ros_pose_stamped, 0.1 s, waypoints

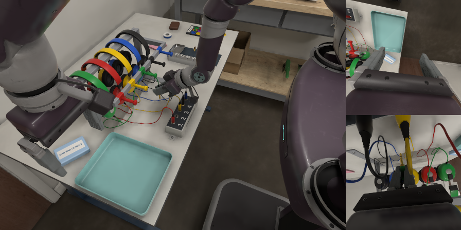R 566 -139 107, 76 2 -64, -3 100 0, 12. L 498 278 354, 0 0 -100, 0 100 0, 94. Base. Camera 254 390 673, 28 -59 -76, -91 -41 -1
right_pose: {position: {x: 0.5662, y: -0.1388, z: 0.1072}, orientation: {x: -0.014, y: 0.907, z: 0.006, w: 0.422}}
right_gripper: {position: 0.0115}
left_pose: {position: {x: 0.4977, y: 0.2784, z: 0.3539}, orientation: {x: 0.000, y: -1.000, z: 0.000, w: 0.001}}
left_gripper: {position: 0.0940}
base: {forward: 0.0000, left: 0.0000, turn_left: 0.000}

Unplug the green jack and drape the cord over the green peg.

right_pose: {position: {x: 0.5658, y: -0.1390, z: 0.1077}, orientation: {x: -0.014, y: 0.906, z: 0.002, w: 0.423}}
right_gripper: {position: 0.0255}
left_pose: {position: {x: 0.4978, y: 0.2783, z: 0.3538}, orientation: {x: 0.000, y: -1.000, z: 0.000, w: 0.000}}
base: {forward: -0.0002, left: 0.0004, turn_left: 0.000}
